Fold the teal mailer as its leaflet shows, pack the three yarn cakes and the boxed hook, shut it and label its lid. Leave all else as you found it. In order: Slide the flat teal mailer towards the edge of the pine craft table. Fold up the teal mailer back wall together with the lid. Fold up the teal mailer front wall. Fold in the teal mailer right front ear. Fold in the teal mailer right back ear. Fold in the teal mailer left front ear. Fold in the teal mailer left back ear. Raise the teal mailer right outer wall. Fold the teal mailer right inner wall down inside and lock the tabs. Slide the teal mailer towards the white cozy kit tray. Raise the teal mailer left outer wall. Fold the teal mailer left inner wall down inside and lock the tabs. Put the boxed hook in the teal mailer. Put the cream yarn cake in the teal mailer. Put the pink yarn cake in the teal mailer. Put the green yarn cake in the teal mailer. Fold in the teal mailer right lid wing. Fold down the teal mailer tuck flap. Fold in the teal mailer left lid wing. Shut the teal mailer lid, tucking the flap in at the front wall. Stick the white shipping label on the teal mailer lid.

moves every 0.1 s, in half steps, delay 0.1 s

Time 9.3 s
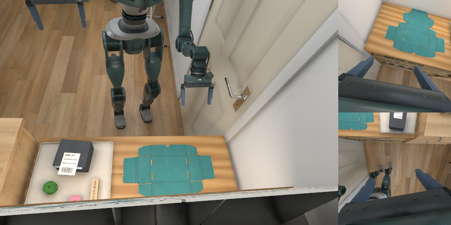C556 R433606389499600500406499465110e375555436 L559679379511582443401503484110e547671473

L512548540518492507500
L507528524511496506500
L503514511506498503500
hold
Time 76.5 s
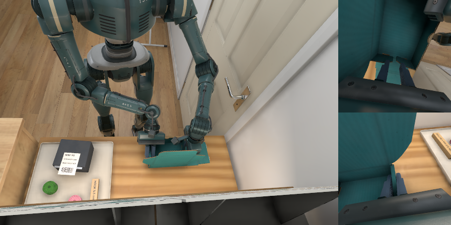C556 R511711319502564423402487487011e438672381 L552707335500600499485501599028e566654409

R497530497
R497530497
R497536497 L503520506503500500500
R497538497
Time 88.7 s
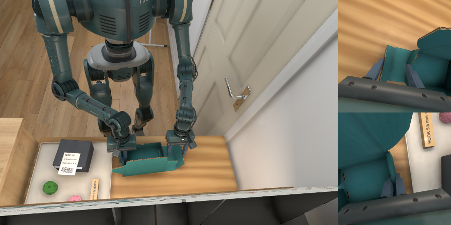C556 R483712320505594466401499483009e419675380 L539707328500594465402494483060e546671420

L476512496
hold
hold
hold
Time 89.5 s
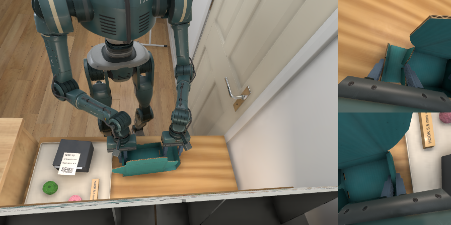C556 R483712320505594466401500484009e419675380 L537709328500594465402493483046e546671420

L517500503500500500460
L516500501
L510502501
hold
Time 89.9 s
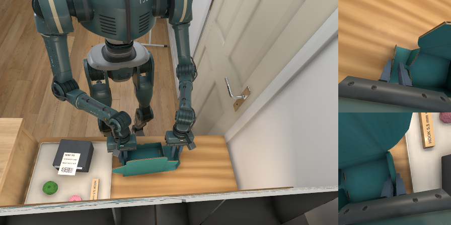C556 R483712320505594466401500484009e419675380 L540709328500594465402493483010e547671421

hold
L496500499
L496494499
L494486500
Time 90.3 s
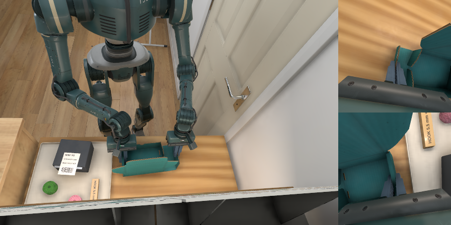C556 R483712320505594466401499484009e419675380 L541709328500594465402494483002e547671421

L492478500
L489472497
L484470496
L480470497
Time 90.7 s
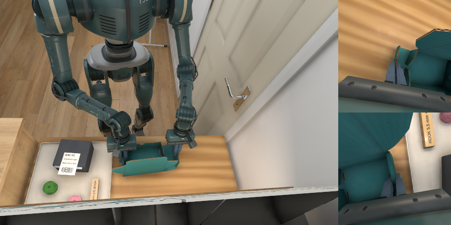C556 R483712320506594466401500484009e419675380 L540704328500594465402494483002e547670420

L476472496
L476476496
L473480496
L470482496
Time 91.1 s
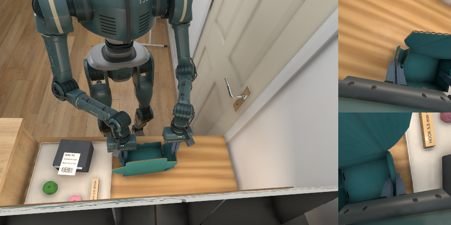C556 R483712320506594466401500484009e419675380 L535698327500594465402494483002e545669417

L469486495
L472488495
L472492495
L473496496
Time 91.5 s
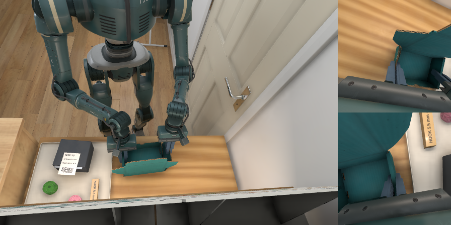C556 R483712320507594466401501484009e419675380 L529696326500594465402494483002e542669414

L484498499
hold
L494498500
hold
L494498500499502504516
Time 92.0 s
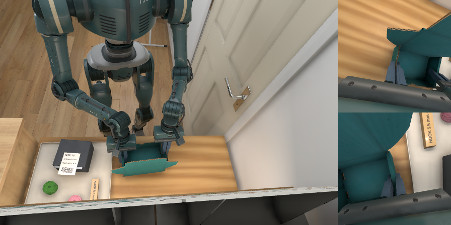C556 R483712320507594466401501483009e419675380 L526696326501594465402495483002e541669414

hold
hold
hold
L506496500
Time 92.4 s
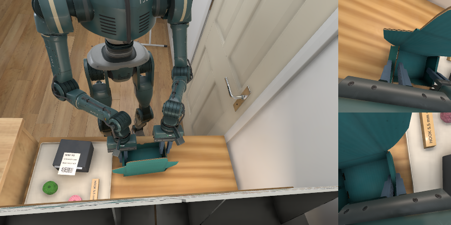C556 R483712320506594466401500484009e419675380 L526695326499594465402493483018e541669414

L525472503499500504500
L548450508496498510500
L569464512492498523500
L582490514486498534500
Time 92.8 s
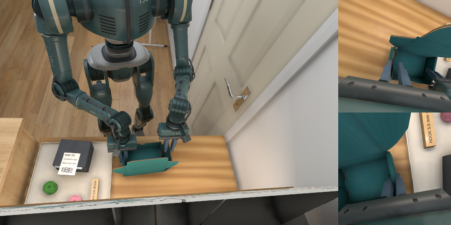C556 R483712320506594466401500484009e419675380 L533688327494592462402487483018e546669417

L585514514482498538500
L578528512480496537500
L565546511482494535500
L550560510480494534500
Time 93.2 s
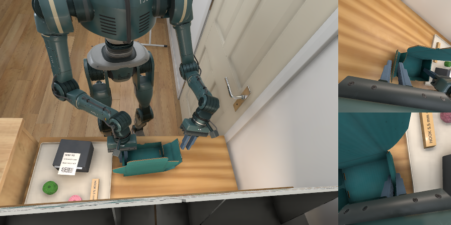C556 R483712320506594466401500484009e419675380 L548691330473583452409462484018e552671426

L516574504486496534500
L483574497490496533500
L479548496494498520500
hold
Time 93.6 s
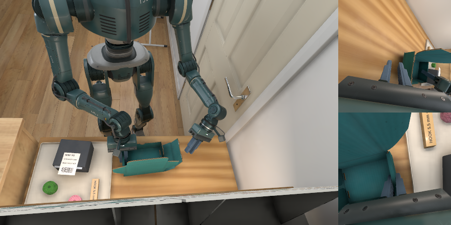C556 R483712320506594466401500483009e419675380 L552707331454567441424436487018e548674432

hold
hold
L484502496499500513526
L469502492497500525500
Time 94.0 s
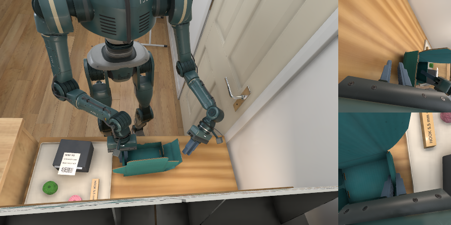C556 R483712320506594466401500483009e419675380 L551707330453565441425435487018e548674432

L465502490496500527500
L463500492496500524500
L460500492496500521500
L458498492497500517500
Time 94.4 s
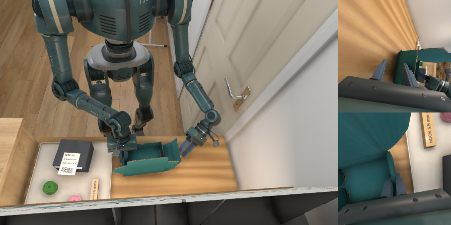C556 R483712320506594466401500483009e419675380 L544707328441553439439421490044e543675430

L455496492499500513500
L453494493
L460492495500500494500
L469490495503500483500e479504504
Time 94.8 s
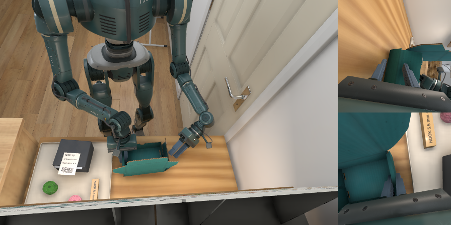C556 R483712320506594466401500483009e419675380 L534706327438548438445417491044e539676430

L475490495504500476500
L477492495504500473500
L480496497505502472500
L482498499505502469500
